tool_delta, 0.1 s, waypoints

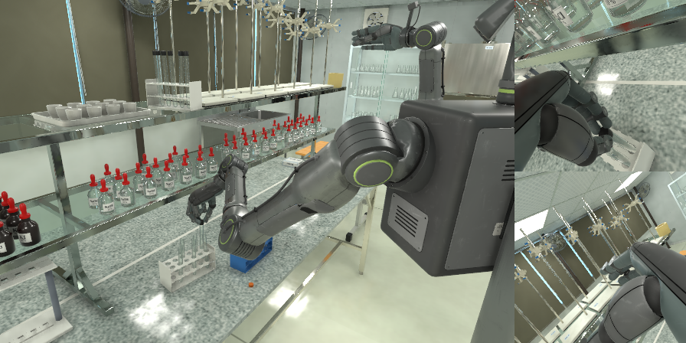R 355 -67 1259, -93 24 29, 23 -25 94, 114, tips 18 -13 147, 25 124 148, 5 125 149, -15 125 145, -33 123 122. L -195 582 1091, -4 100 3, 99 3 14, 8, tips 18 -43 147, 28 -68 149, 7 -69 148, -12 -51 67, -26 -50 61. Camera 793, 1 33 94, 100 -2 0

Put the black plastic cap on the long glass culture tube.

R500500502 L499500505500500601492t501486496i498508497m500506498r500500500l500500500
